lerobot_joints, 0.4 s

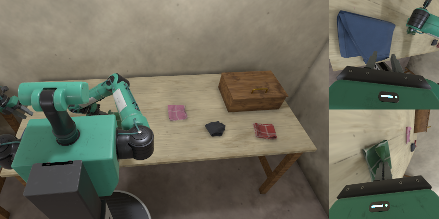R joints 88 -13 -131 68 -86 108 -101, 544 -32 48, -1 -84 -54, 0 -54 84, 3. L joints 99 90 -97 126 -65 73 -148, 414 349 241, 4 -50 -86, -2 -87 50, 41. Torso joints 629. Base. Camera -442 -264 1169, 67 -10 -74, -11 -99 3
{"right_j1.pos": 88.4, "right_j2.pos": -13.2, "right_j3.pos": -130.7, "right_j4.pos": 68.2, "right_j5.pos": -85.7, "right_j6.pos": 108.3, "right_j7.pos": -100.6, "right_grip.pos": 3, "left_j1.pos": 99.3, "left_j2.pos": 90.2, "left_j3.pos": -96.8, "left_j4.pos": 125.8, "left_j5.pos": -65.2, "left_j6.pos": 72.8, "left_j7.pos": -147.8, "left_grip.pos": 37, "t1.pos": 628.6, "forward.pos": 0.0, "left.pos": 0.0, "turn_left.pos": 0.0}

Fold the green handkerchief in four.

{"right_j1.pos": 86.0, "right_j2.pos": -16.8, "right_j3.pos": -132.8, "right_j4.pos": 62.7, "right_j5.pos": -85.9, "right_j6.pos": 111.6, "right_j7.pos": -102.2, "right_grip.pos": 17, "left_j1.pos": 99.3, "left_j2.pos": 90.1, "left_j3.pos": -96.8, "left_j4.pos": 125.8, "left_j5.pos": -65.2, "left_j6.pos": 72.7, "left_j7.pos": -147.7, "left_grip.pos": 37, "t1.pos": 628.7, "forward.pos": 0.0, "left.pos": 0.1, "turn_left.pos": 0.0}
